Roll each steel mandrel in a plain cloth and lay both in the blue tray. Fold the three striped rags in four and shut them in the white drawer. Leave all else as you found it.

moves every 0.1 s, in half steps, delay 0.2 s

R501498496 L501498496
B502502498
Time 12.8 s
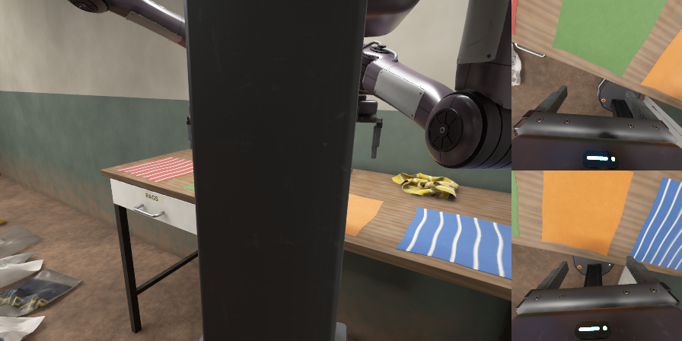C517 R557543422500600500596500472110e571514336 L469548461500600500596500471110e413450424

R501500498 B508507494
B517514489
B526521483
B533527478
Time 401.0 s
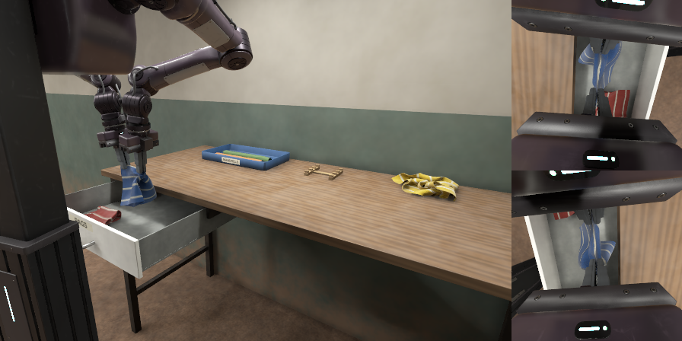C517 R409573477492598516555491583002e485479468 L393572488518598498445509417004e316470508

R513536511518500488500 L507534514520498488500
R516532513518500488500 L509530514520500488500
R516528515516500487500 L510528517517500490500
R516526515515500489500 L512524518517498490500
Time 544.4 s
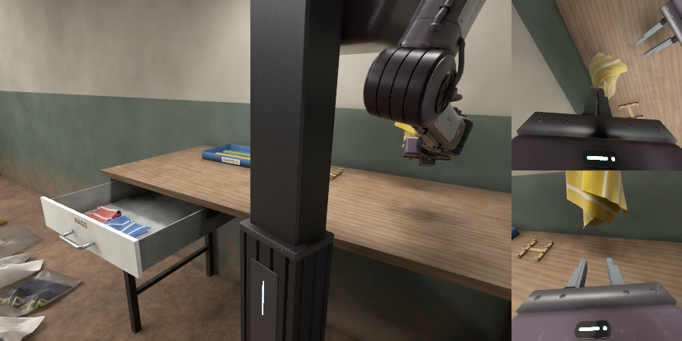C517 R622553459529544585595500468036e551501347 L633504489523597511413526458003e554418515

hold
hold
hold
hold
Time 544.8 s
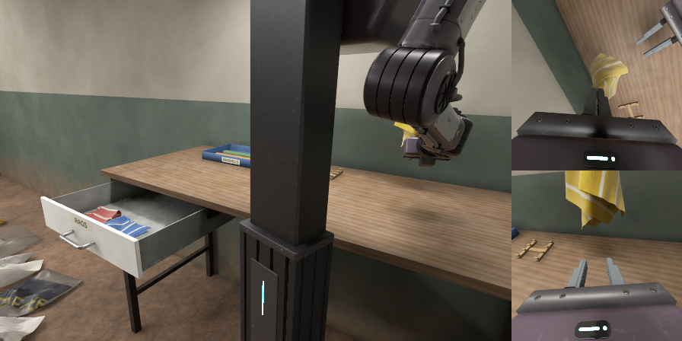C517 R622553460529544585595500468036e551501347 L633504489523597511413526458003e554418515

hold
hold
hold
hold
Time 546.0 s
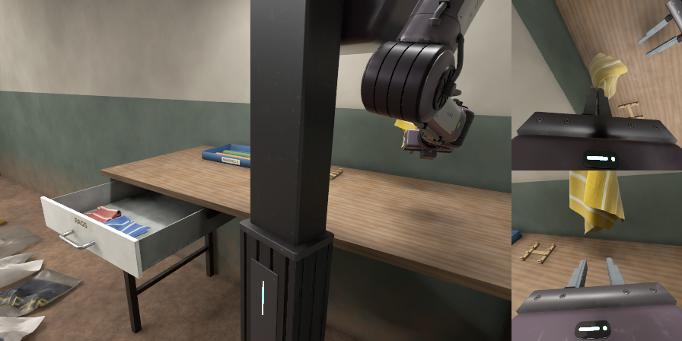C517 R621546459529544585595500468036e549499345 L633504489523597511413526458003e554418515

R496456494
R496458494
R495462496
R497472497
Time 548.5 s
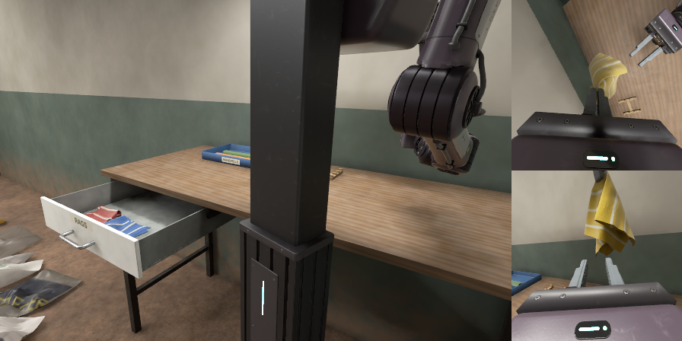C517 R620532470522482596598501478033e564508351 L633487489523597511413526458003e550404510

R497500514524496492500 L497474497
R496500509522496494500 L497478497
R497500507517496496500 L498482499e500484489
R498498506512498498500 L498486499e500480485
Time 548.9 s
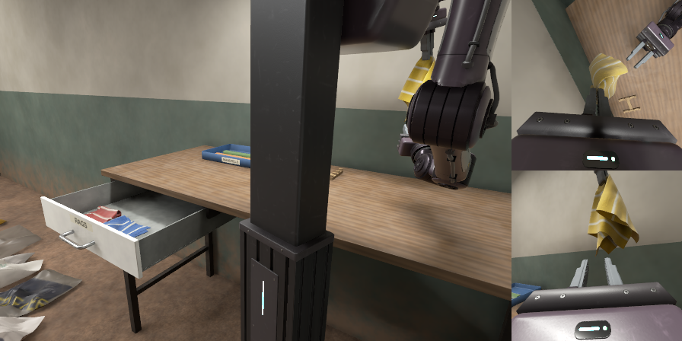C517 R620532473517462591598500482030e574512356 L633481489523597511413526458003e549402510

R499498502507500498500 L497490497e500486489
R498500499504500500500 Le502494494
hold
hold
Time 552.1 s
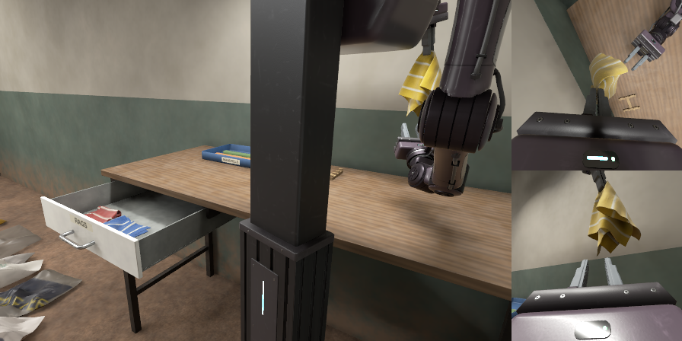C517 R620531476519449584598506482027e578513363 L633479489523597511413526458003e548398508

R497488518520504514500
R500488517519504512500
R501492509510504506500
R497496501503502503500e504502495
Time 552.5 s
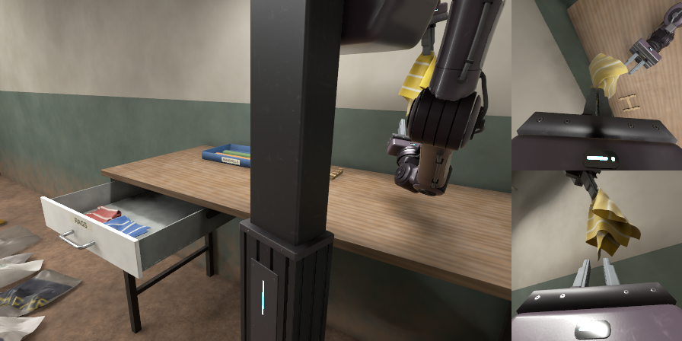C517 R620529481527440576596518481024e579514371 L633479489523597511413526458003e548398508

Re507502481
hold
Re511502489
hold
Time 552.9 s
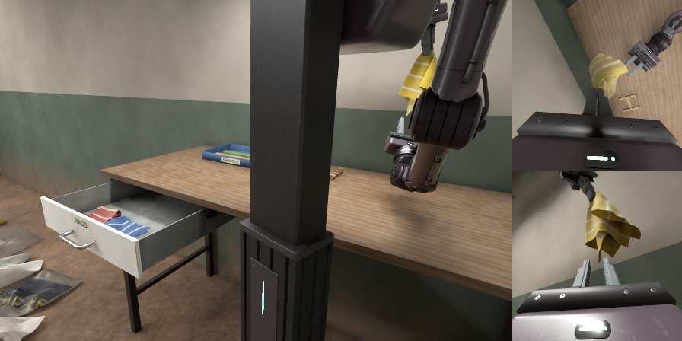C517 R620528481528439574596520480024e579514369 L633479489523597511413526458003e548398508

R500498500502500501497e512502496
R499494508510502506497e503500519
R499490514515504510500
R498490516516504513500
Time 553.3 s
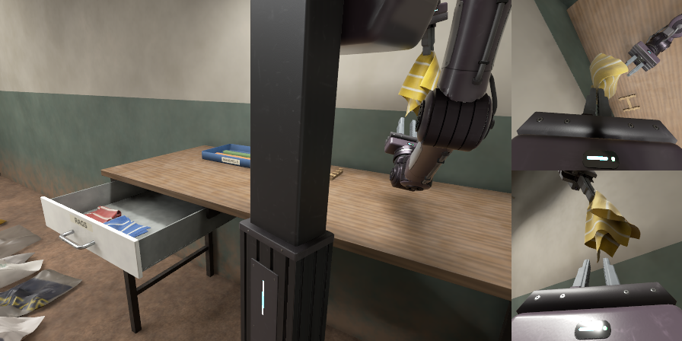C517 R620528482530438572595522480024e581514369 L633479489523597511413526458003e548398508

R497492512515504510500
R499492508510502506500
R499494504507502505500 L499498497
hold
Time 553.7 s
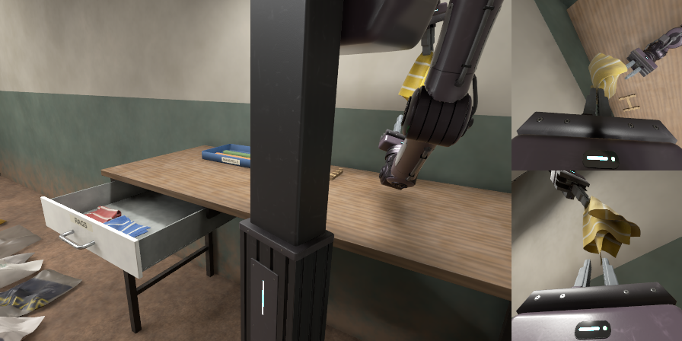C517 R620526485536433565593532481021e579513377 L633479489523597511413526458003e548398508

R499498497
hold
hold
hold
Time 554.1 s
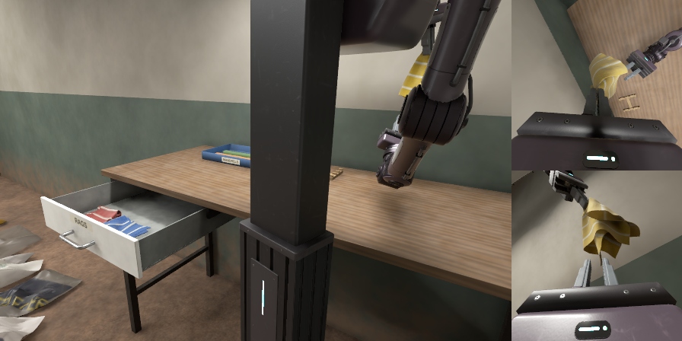C517 R620526485538432563592533481021e578513378 L633479489523597511413526458003e548398508

hold
hold
R501498496
hold
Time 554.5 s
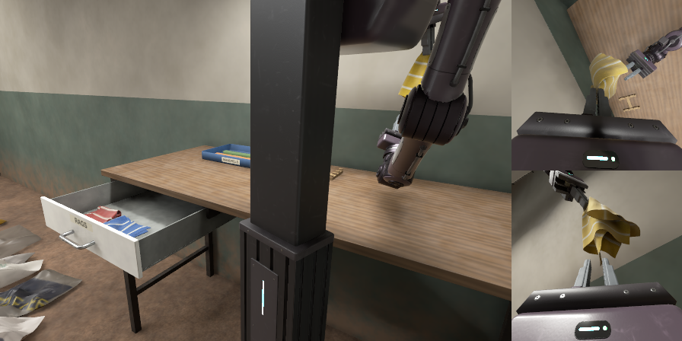C517 R620526485538432563592533481021e578513378 L633479489523597511413526458003e548398508

hold
hold
hold
hold
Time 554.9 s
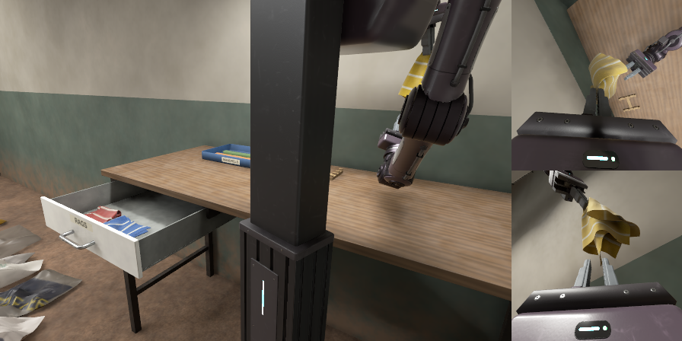C517 R620526485537432563592533481021e578513378 L633479489523597511413526458003e548398508

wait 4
R500498500
R504496501
R507492505
R508490507
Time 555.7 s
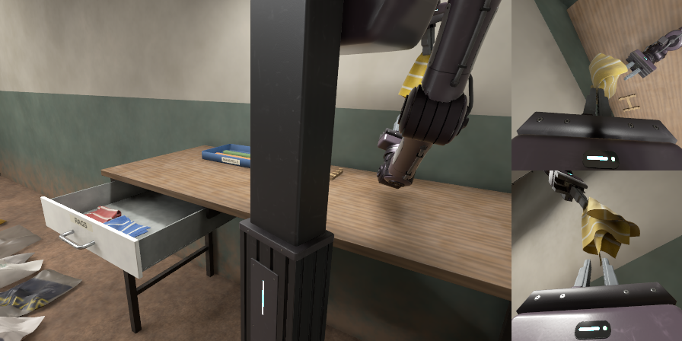C517 R621526485538432563592533481021e578513378 L633479489523597511413526458003e548398508

R507486509e510500506
R507486509e510500506
R505484509e508500507
R505486509
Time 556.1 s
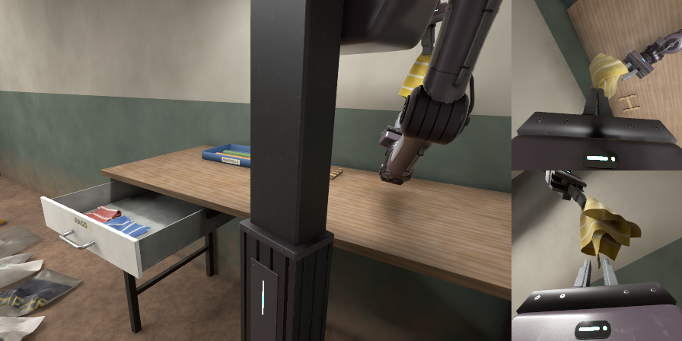C517 R623524488537432563592533481021e580513379 L633479489523597511413526458003e548398508

R504490506
R503492503
hold
hold
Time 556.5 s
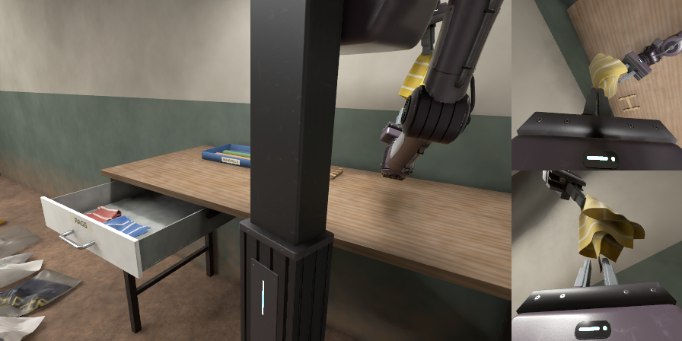C517 R624522490537432563592533481021e580513380 L633479489523597511413526458003e548398508

hold
hold
hold
R499498497500500500479
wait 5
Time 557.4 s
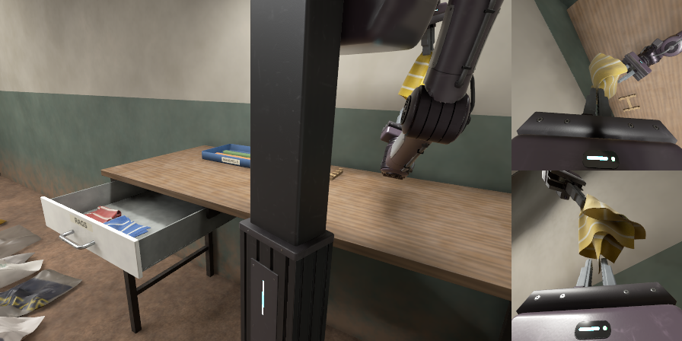C517 R624521490538432564592533481003e580513379 L633479489523597511413526458003e548398508

hold
hold
hold
hold
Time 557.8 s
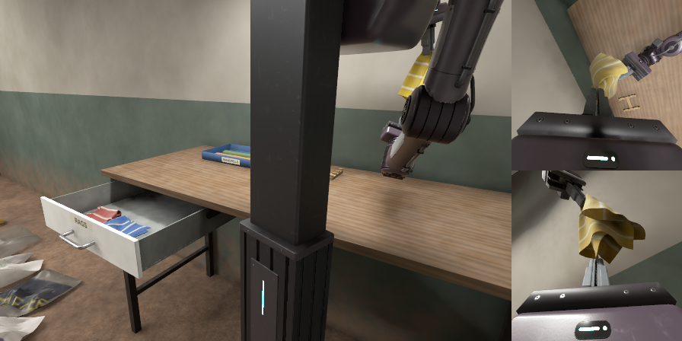C517 R624521490538432564592533481002e580513379 L633479489523597511413526458003e548398508

hold
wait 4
R497498497497502501500 L498500499
R496496494494502500500 L499502502
R495494490489504496500 L499504504
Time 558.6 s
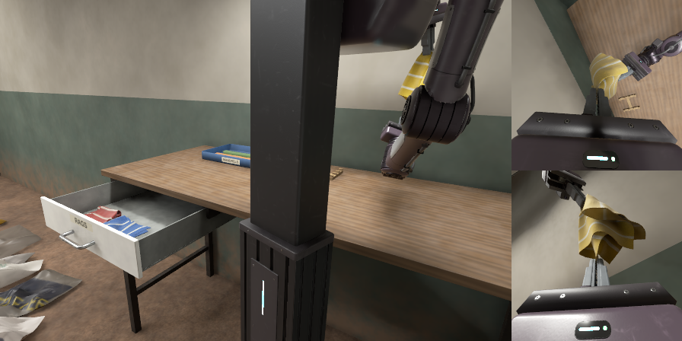C517 R624521490538433564592533480002e580513379 L633479489523597511413526458003e548398508

R495494485483506493500 L499504504
R494492483479508494500 L500506506
R492490482475510492500 L501508509
R490490481475510492500 L501510509
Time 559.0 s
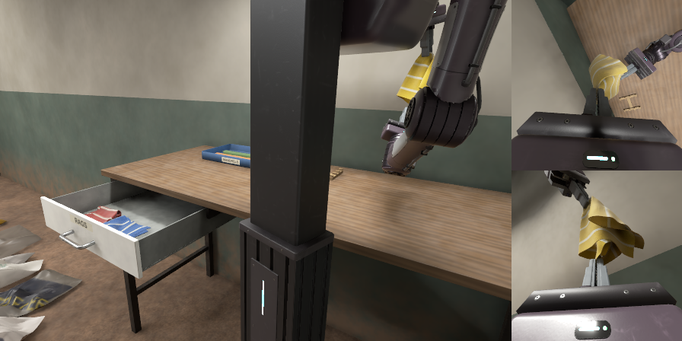C517 R623520487539440570592527472002e579514370 L633481491523597511413526458003e548399508

R493490480475512492500 L501510509
R492492482473512492500 L501510509
R492492482473510492500 L500508511
R495490481475510492500 L500508511
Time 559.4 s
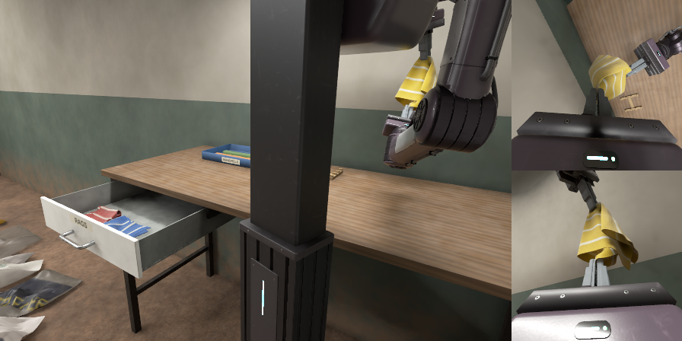C517 R621518484542452578591514460002e577513359 L633483494523597511413526458003e548400509

R497488481475510492500 L498506510
R498486482473508492500 L496506509
R500484483473506492500 L496504509
R505480487474502490500 L497502507
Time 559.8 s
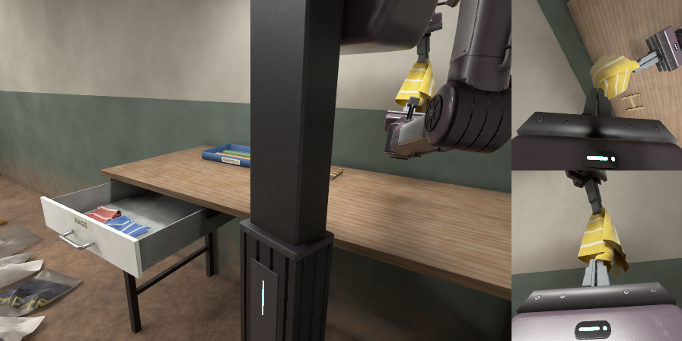C517 R621516480545466583588500453002e577511350 L633485496523597511413526458003e548402510

R509478488474502490500 L495502507
R511478487474502490500 L494502509
R510478487474502490500 L494500509
R510476487472502489500 L493498508
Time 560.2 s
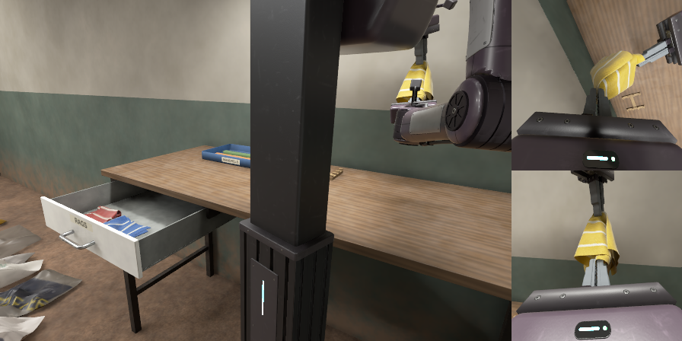C517 R623512478544480588587484453002e580509342 L633486499523597511413526458003e547402511

R510476487472502489500e524494482 L493500508
R511478487474502490500 L493500508
R511478487473502492500 L494500509
R512476485473502492500 L494500509
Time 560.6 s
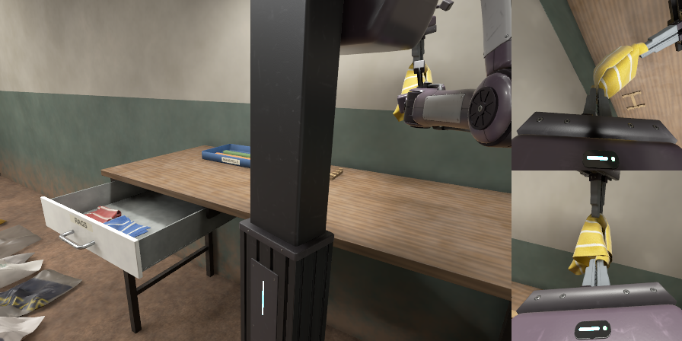C517 R625508475544494590584469456002e583508338 L632486500523597511413526458003e546402512

R510476485474502490500 L494500509
R510478487474500490500 L493500508
R510478487474500490500 L493500508500498500510
R511478487476500490500 L493500506500498500507
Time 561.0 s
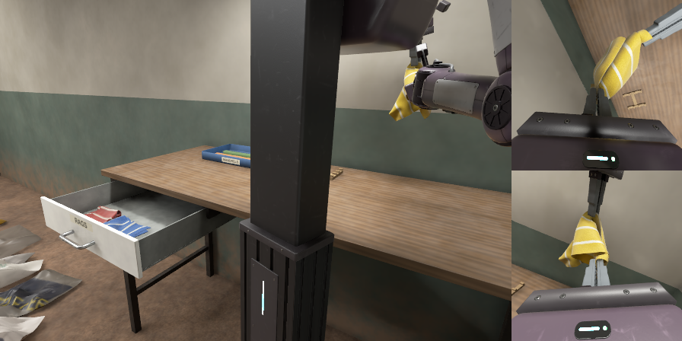C517 R628502472545511589581453465002e587507336 L631486503523597511413526458003e544403513

R511480489477498493500 L494500504500500500513
R509480493481496495500
R509480493483494495500 L496498499502500501510
R509482493484492496500
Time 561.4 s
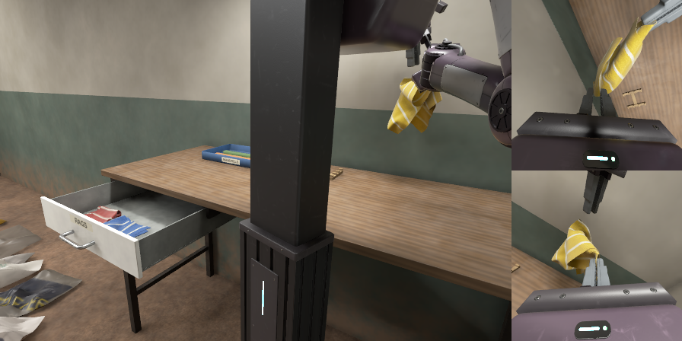C517 R631498470545523586578443475002e590507337 L630487504523597511413525458010e543403514

R509482495486492499500 L498498495500500500517
R509482495486492499500 L496500494
R509482495486492497500 L493502495499498497500
R508482497484490496500 L488506497495496496500
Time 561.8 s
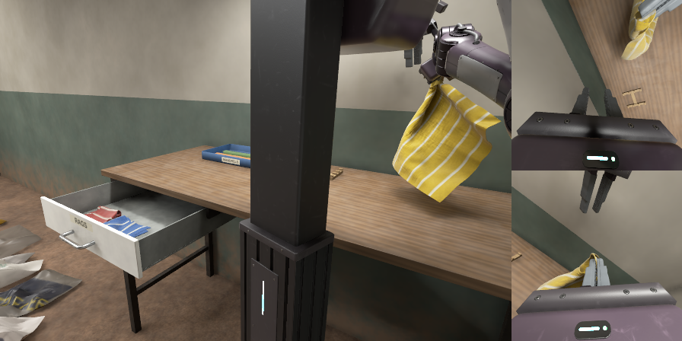C517 R633494469540533585578439486002e597507339 L630487504523597511413525458029e543403514

R507484498484490498500 L480510496493494495500
R507488498484490498500 L474514496490490492500e469512520
R507488498484490498500 L470518495487488489500
R505490498482490497500 L470518495487488489500
